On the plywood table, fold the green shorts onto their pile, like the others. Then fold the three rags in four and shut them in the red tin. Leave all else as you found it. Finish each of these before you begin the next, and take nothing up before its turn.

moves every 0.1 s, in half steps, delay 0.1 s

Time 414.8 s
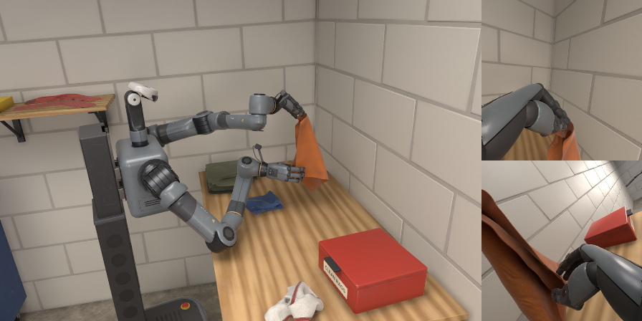C522 R550660611584523549550500413023t517527623i525566625m506567625r486567621e469690537 L553599614577562517492535407000t514458624i523455623m506447626r487452621e454612642

R495502507t500504500i499494500m500495500r500495500
R495502507t500503500i499494500m500495500r500495500
R495502507t500503500i499494500m500495500r500495500
R497500506t500504500i499494500m500495500r500495500
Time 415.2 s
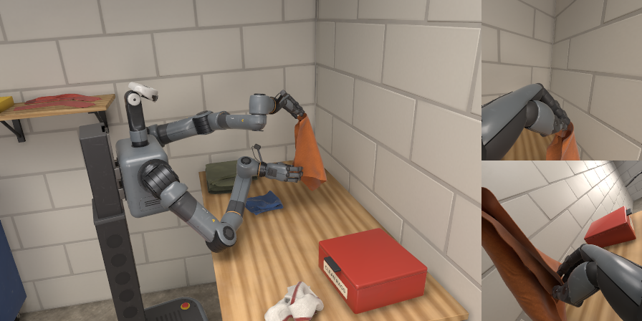C522 R549661613584523548550500413012t517532623i525559625m506560625r486561621e469691538 L553599614577562517492535407000t514458624i523455623m506447626r487452621e454612642

Ri499494500m500495500r500495500
R498500502t500504500i499493499m500495500r500495500
Rt500504500i499493498m500494499r500495500
Rt500504500m500494500r500495500
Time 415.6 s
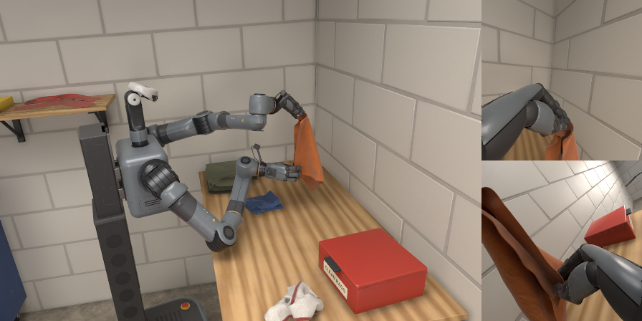C522 R549661613584523549550500413001t517536623i524551625m506554625r487555621e469691538 L553599614577562517492535407000t514458624i523455623m506447626r487452621e454612642

Rt500505500m500495500r500494500
Rt500506500m500495500
Rt501510497i500495498m500497498
Rt503526489i499485494m500492495
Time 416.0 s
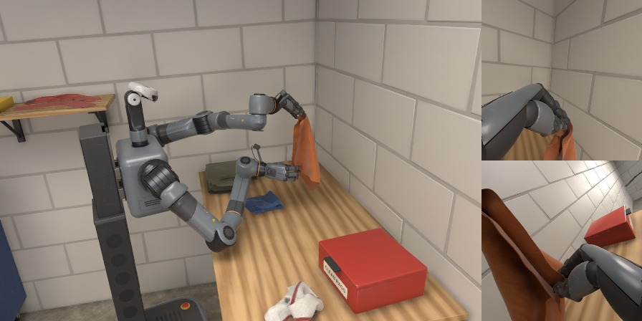C522 R549661613584523549550500413000t516536625i524551625m506550626r487549621e469691538 L553599614577562517492535407000t514458624i523455623m506447626r487452621e454612642

Rt506539480i498476489m500487493r500499500
Rt507542477i498474487m500486493
hold
Rt508541477m500486492
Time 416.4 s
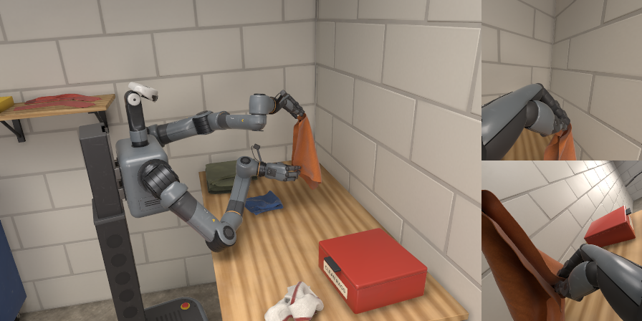C522 R549661613584523549550500413000t515539624i524550625m506550625r487548621e469691538 L553599614577562517492535407000t514458624i523455623m506446626r487452621e454612642

hold
hold
hold
R500494484500492500500
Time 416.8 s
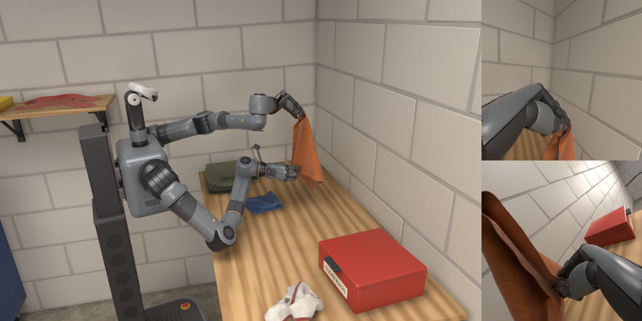C522 R549661613584523549550500413000t515539624i524550625m506550625r487547621e469691538 L553599614577562517492535407000t514458624i523455623m506446626r487452621e454612642

R500490468498484502500
R501488460498482502500e492496439
R499488460498482502500
R499488462498482502500
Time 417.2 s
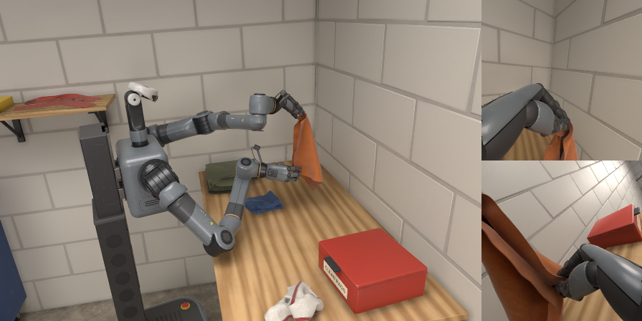C522 R549659607578524557559500419000t514539623i524550625m506550625r487547621e467690527 L553599614577562517492535407000t514458624i523455623m506446626r487452621e454612642

R499488466498484502500
R499492480498490500500
hold
R500500500
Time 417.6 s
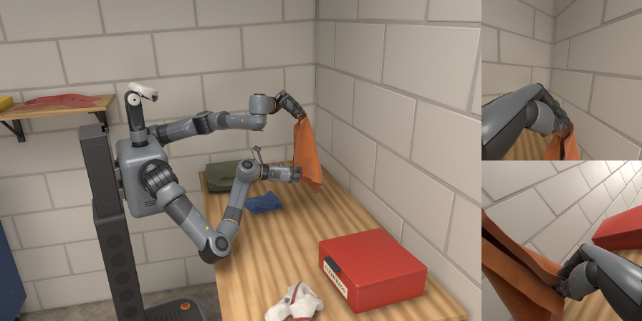C522 R548657601572526564567500425000t514539623i524550625m506550626r487547621e464689520 L553599614577562517492535407000t514458624i523455623m506446626r487452621e454612642

hold
R500500500
hold
hold
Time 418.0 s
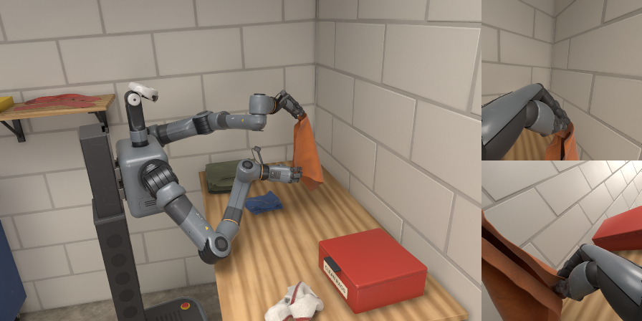C522 R548657602572526564566500425000t514539623i524550625m506550626r487547621e464689520 L553599614577562517492535407000t514458624i523455623m506446626r487452621e454612642

hold
hold
hold
hold
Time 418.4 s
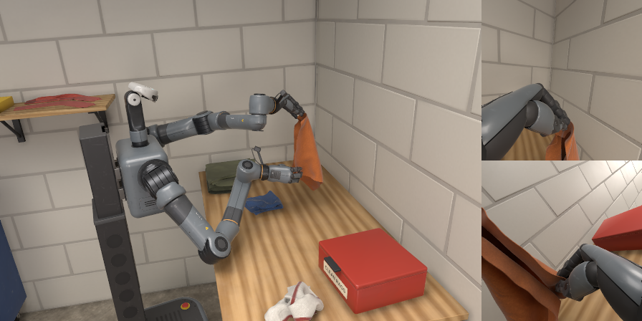C522 R548658602572526564566500425000t514539623i524550625m506550626r487547621e464689520 L553599614577562517492535407000t514458624i523455623m506446626r487452621e454612642

hold
hold
hold
hold
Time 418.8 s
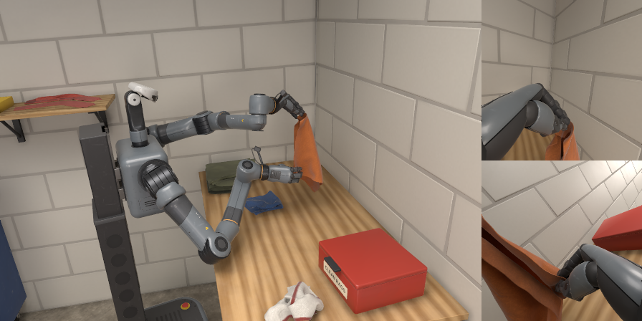C522 R548658602572526564566500425000t514539623i524550625m506550626r487547621e464689520 L553599614577562517492535407000t514458624i523455623m506446626r487452621e454612642

hold
hold
hold
hold
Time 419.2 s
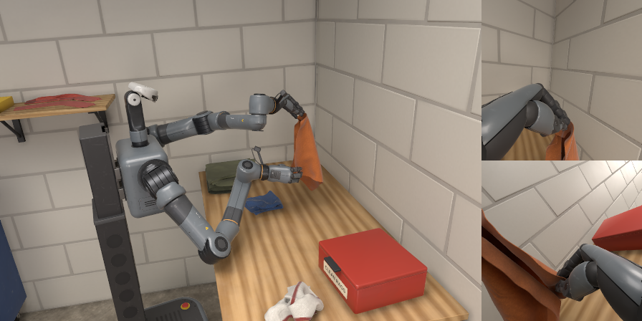C522 R548658602572526564566500425000t514539623i524550625m506550626r487547621e464689520 L553599614577562517492535407000t514458624i523455623m506446626r487452621e454612642

hold
hold
hold
hold
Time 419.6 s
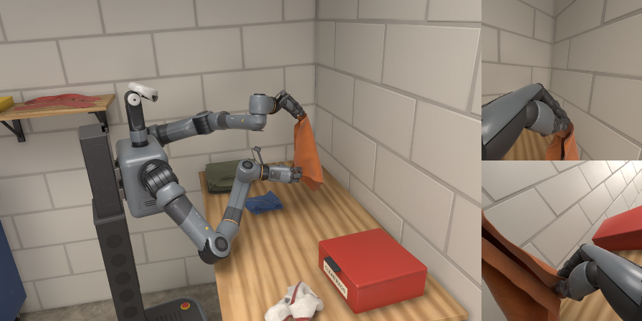C522 R548658602572526564566500425000t514539623i524550625m506550626r487547621e464689520 L553599614577562517492535407000t514458624i523455623m506446626r487452621e454612642

hold
hold
hold
hold
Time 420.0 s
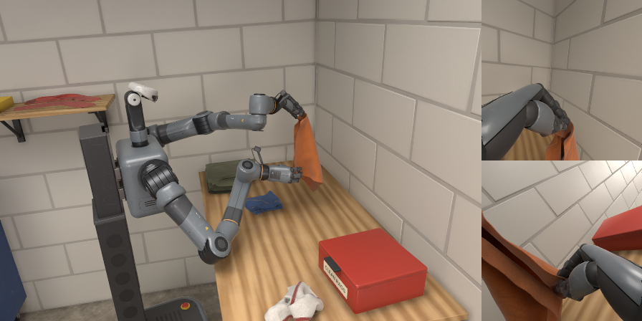C522 R548658602572526564566500425000t514539623i524550625m506550626r487547621e464689520 L553599614577562517492535407000t514458624i523455623m506446626r487452621e454612642

hold
hold
hold
hold
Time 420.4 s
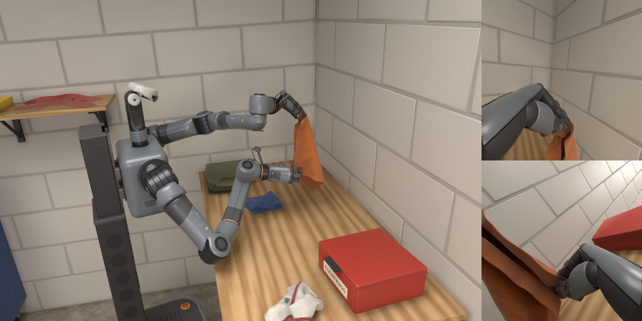C522 R548658602572526564566500425000t514540623i524550625m506550626r487547621e464689520 L553599614577562517492535407000t514458624i523455623m506446626r487452621e454612642

hold
hold
hold
hold
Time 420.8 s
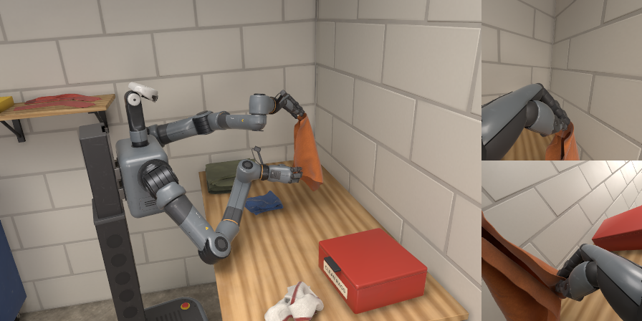C522 R548658602572526564566500425000t514540623i524550625m506550626r487547621e464689520 L553599614577562517492535407000t514458624i523455623m506446626r487452621e454612642

hold
R498488486495492505500 L494500501501508504500
R496476470489486508500e504476457 L486500500501518510500
R495468464485484506500 L482500500502520512500
R495468466485482506500 L484500500501520510500
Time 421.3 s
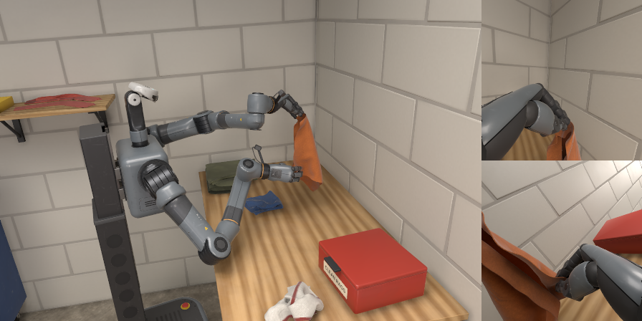C522 R548655598567532567571498430000t514540623i524549625m506550626r487547621e465685513 L552599614575565511483535408000t513458624i523455623m506446626r487452621e455613648

R495470466485482508500 L486502500501520510500
R495470466485484508500 L486500500500520512500
R495470466485484506500 L484500500500520512500
R495470466487484506500 L484500500502522512500e495498535
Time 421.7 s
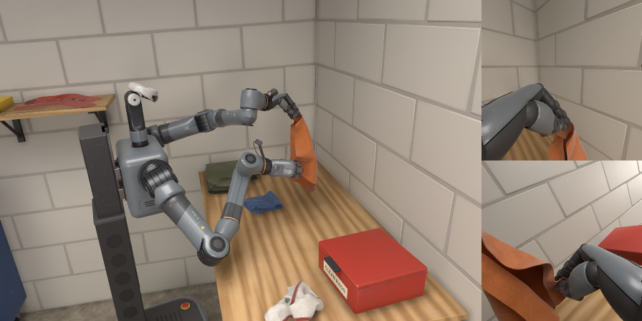C522 R547648590556543571580495440000t514540623i524549625m506551626r487547621e465679504 L548600614570571500467533412000t513457624i523455623m506446626r487452621e454614656

R495470466487484506500 L486500498502522512500e494500531
R497470466485484508500 L486500500502520512500e495500525
R497472466485484508500 L486502500502520512500e494502527
R497470466485484506500e498462468 L486502500501520510500
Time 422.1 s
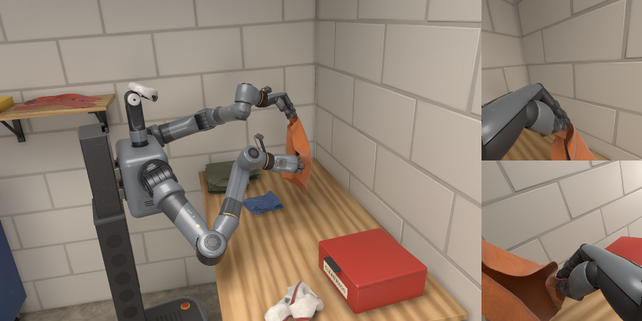C522 R545643583544553572587494451000t514540623i524549625m506551626r487547621e464672497 L545600613563577491450531419000t513457624i523455623m506446626r487452621e453614662

R496470468485482506500e498462470 L484500500501520510500
R496470468485482508500 L484500498502520512500
R495470466485484508500t509538478 L486500498502520512500
R496472468485484506500 L486502500502520512500
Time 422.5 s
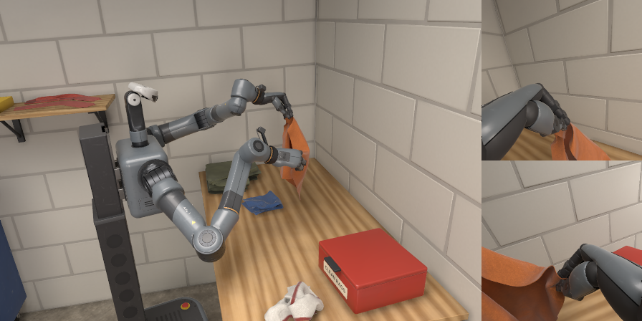C522 R544637576532563571593494463000t514541623i524549625m506552626r487547621e464664492 L542601612555582482436527428000t513457623i523455623m506446626r487452621e452615667

R494478471484484504500 L484508498503518510500
R492482471482486502500 L481512494505516507500
R490486471482486500500 L481514492507516507500
R490486473482486498500 L481514494509516509500
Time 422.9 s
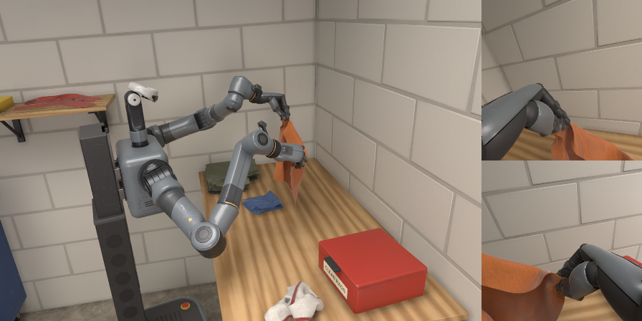C522 R542632569523572566597493475000t514541623i524549625m506552626r487547621e464659489 L538603611546586478426524438000t513457623i523455623m506445626r487452621e451616670

R490486473482486498500 L481516492509516509500
R490486473480486501500 L481516492507516507500
R490488473480486501500 L481516492507516507500
R490486473482486500500 L481514494507516507500
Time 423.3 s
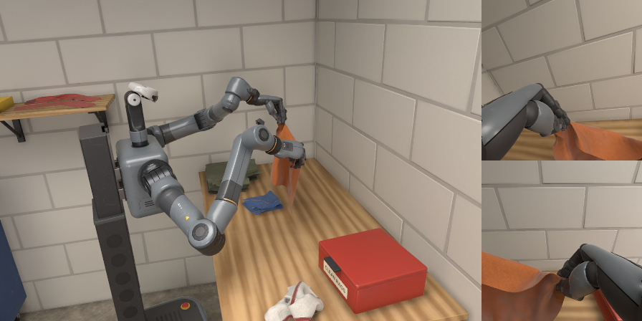C522 R540630563516581557599490487000t514541623i524549625m506552626r487547621e463655487 L533607610539590478417523449000t513457623i523455623m506445627r487452621e451618673

R490486473482486500500 L481516494507514509500
R490486473480486499500 L481516492507514509500
R490486473480486499500 L481514492509516507500
R490486473482486500500 L481514492509516507500
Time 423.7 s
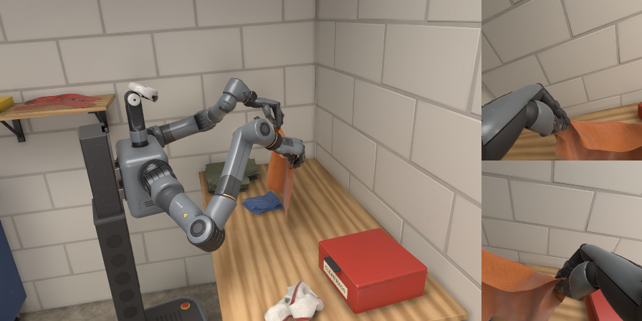C522 R538627557511588546599488498000t514541623i524549625m506552626r487547621e463651486 L529610608531593480411521459000t512457623i523456623m506445627r487452621e450619675

R490486473482486500500 L481516492507516507500e495500511
R491488475482486500500 L479516493507516507500
R485492478482488498500 L477518493507514507500
R481494480485490496500 L477520491507510505500
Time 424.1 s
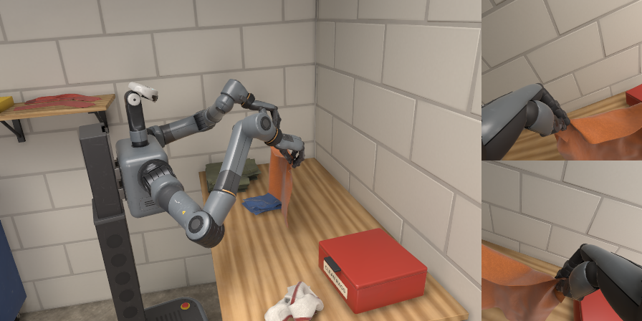C522 R535625551506593535599489510000t514542623i524549624m506552626r487547621e463647485 L525614607524595482406518472000t512457623i523456623m506445627r487452621e449620677

R479496483487490494500 L476522489507508505500
R480498485487490496500 L476522489506510503500
R480496485485490496500 L477522491506510503500
R482494484485490496500 L477522491505508505500
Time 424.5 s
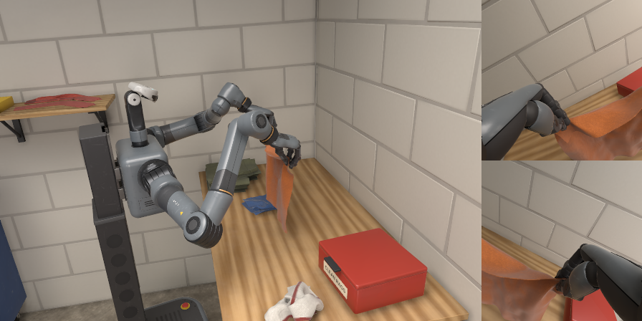C522 R531624547508596526597487519000t514542623i524549624m506552626r487547621e461648484 L519619605520597485404517479000t512457623i523456623m506445627r487452621e449622678

R480496485487490496500 L475522491505508505500
R482498484487490496500t509537479 L477520491506510503500
R488500489492494497500 L485512494
R496498497
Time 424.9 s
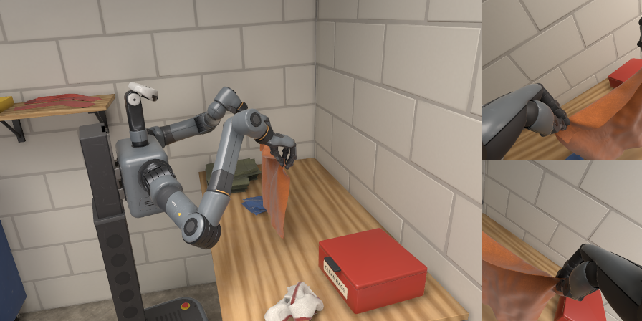C522 R527624543510598517595486527000t513542623i524549624m506552626r487547621e460649483 L514623603516598488402515486000t512457623i523456623m506445627r487452621e449624679

hold
hold
L500500500
hold
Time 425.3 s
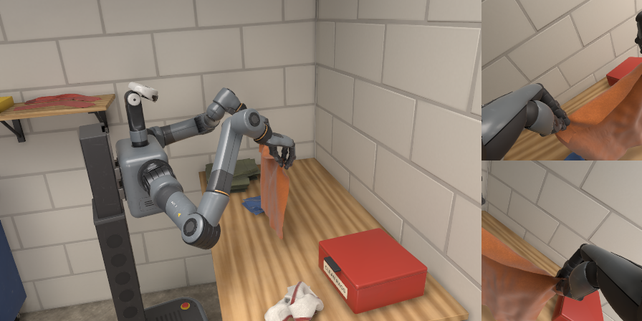C522 R527624543510598517595486527000t513542623i524549624m506552626r487547621e460649483 L514623603516598488402514486000t512457623i523456623m506445627r487452621e449624679

hold
L500500500
hold
hold
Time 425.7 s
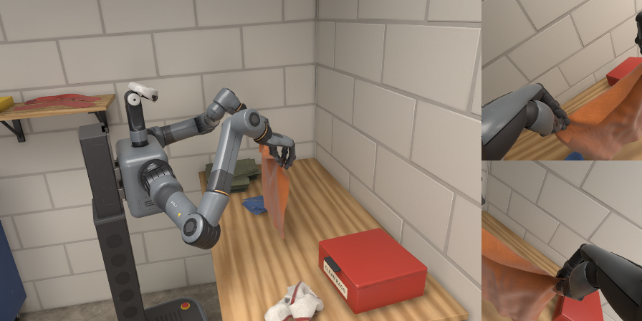C522 R527624543510598517595486527000t513542623i524549624m506552626r487547621e460648483 L514623603516598488402514486000t512457623i523456623m506445627r487452621e449624679

hold
hold
hold
hold
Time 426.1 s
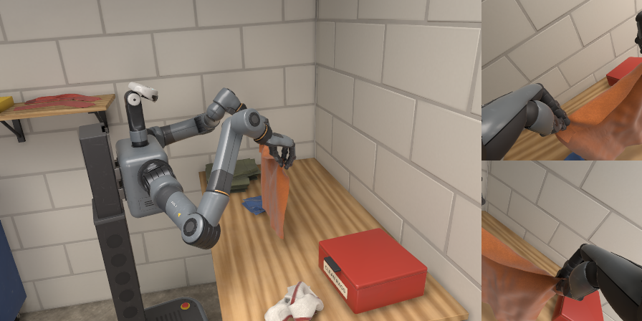C522 R527624543510598517595486527000t513542623i524549624m506552626r487547621e460648483 L514623603516598488402514486000t512457623i523456623m506445627r487452621e449624679

hold
hold
hold
hold
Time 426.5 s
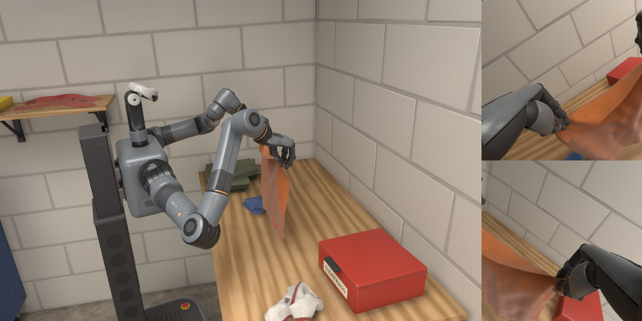C522 R527624543510598517595486527000t513542623i524549624m506552626r487547621e460648483 L514623603516598488402514486000t512457623i523456623m506445627r487452621e449624679

hold
hold
hold
hold
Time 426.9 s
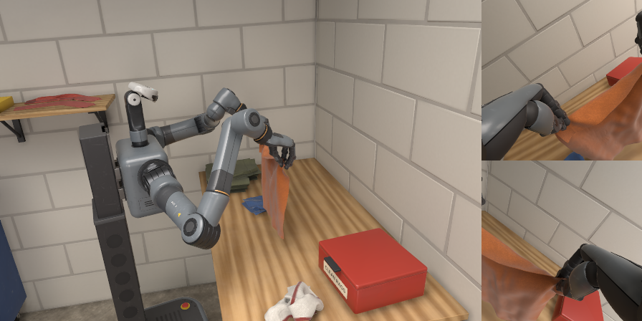C522 R527624543510598517595486527000t513542623i524549624m506552626r487547621e460648483 L514623603516598488402514486000t512457623i523456623m506445627r487452621e449624679

hold
hold
hold
hold
hold
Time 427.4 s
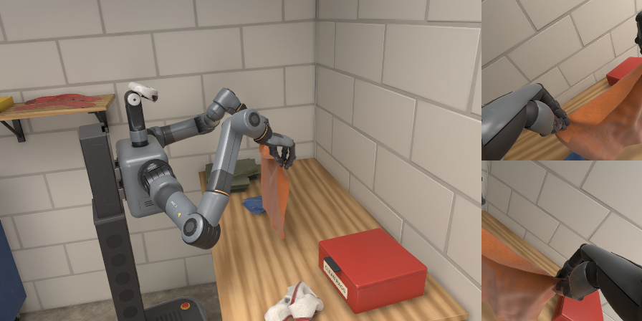C522 R527624543510598517595486527000t513542623i524549624m506552626r487547621e460648483 L514623603516598488402514486000t512457623i523456623m506445627r487452621e449624679

hold
hold
hold
R488518502498500500500 L488524502500500502500
R476538503496500503500 L476550501503500504500
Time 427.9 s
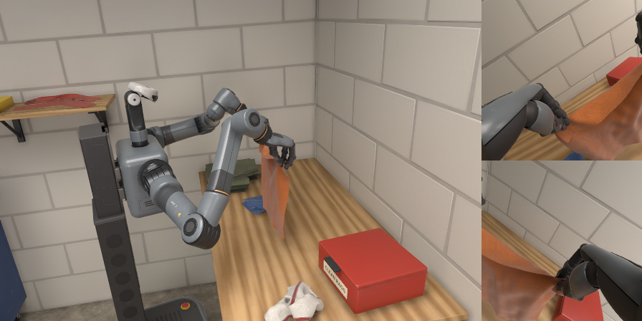C522 R527624543510598517595486527000t513542623i524549624m506552626r487547621e460650483 L514624603516598488402514486000t512457623i523456623m506445627r487452621e448625679

R472546504497500504500 L472562502503500506500
R476544503 L476560503
R498546502498500500500 L498556502
R521548503500500498500 L521552503500500498500e495520509
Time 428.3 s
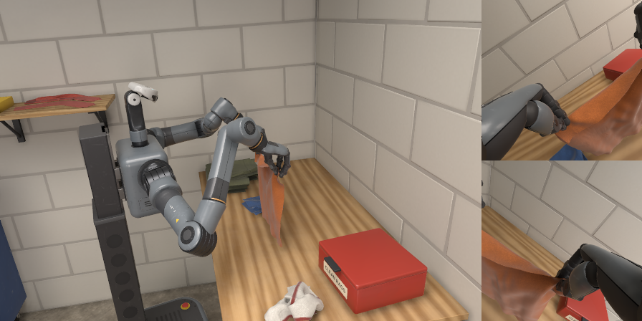C522 R522634544508599515595488527000t513542623i524549624m506552626r487547621e456657483 L509637603513599490402512486000t512457623i523456623m506445627r487452621e447632683

R535550503500500498500 L535550503501500496500
R539550503501500496500 L539548503501500496500
R547550504501500494500 L547550504499500496500
R557552506 L557552506499500496500
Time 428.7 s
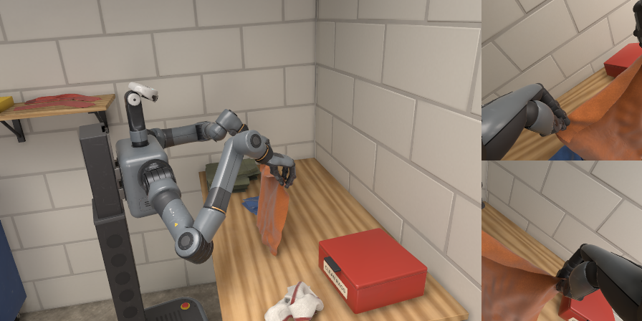C522 R530644544510598516595486527000t513542623i524549624m506552626r487547621e453662483 L517648604516598490402514486000t512457623i523456623m506445627r487452621e447636683

R564554510501500496500e500504502 L564556508501500494500
R566554509501500494500 L566554507501500494500
R564554508501500494500 L564554508499500494500
R564552508501500494500 L564554508499500494500
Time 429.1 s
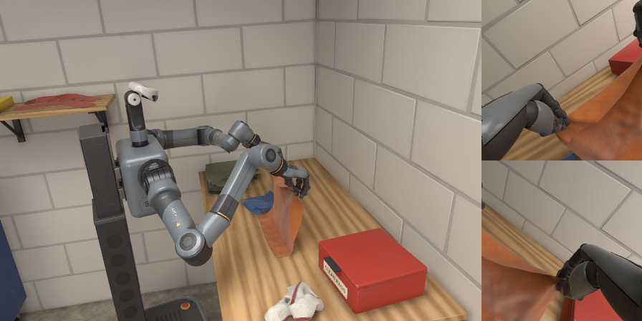C522 R543656546513598516595483527000t513542623i524549624m506552626r487547621e455663485 L530659606519598491402517487000t512457623i523456622m506445627r487452621e448641680

R562550510503500494500 L562552508501500494500
R558546510503500492500 L558548508501500492500e506516483
R556546509503500492500 L556544509501500490500e506514483
R555544507503500492500 L555544507501500490500e505518479
